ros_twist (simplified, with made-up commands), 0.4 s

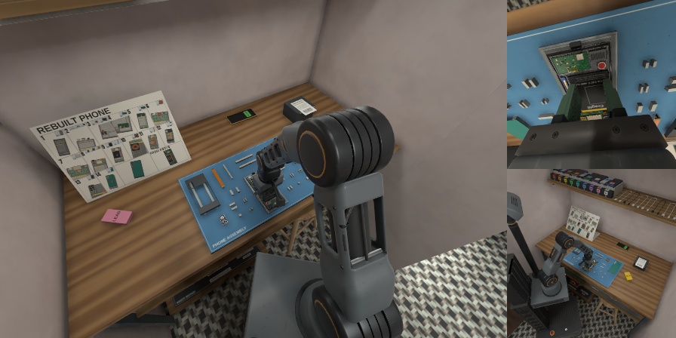R 411 195 38, 1 0 -100, -65 76 0, 38. Base. Head 10 53. Camera 13 179 696, 60 10 -80, 17 -99 0

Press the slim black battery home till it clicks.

twist: {linear: {x: -0.002, y: -0.001, z: -0.025}, angular: {x: 0.00, y: 0.02, z: 0.00}}
gripper: {position: 0.038}
cmd_vel: {linear: {x: 0.000, y: 0.000}, angular: {z: 0.000}}
head: {pan: 0.00, tilt: 0.00}
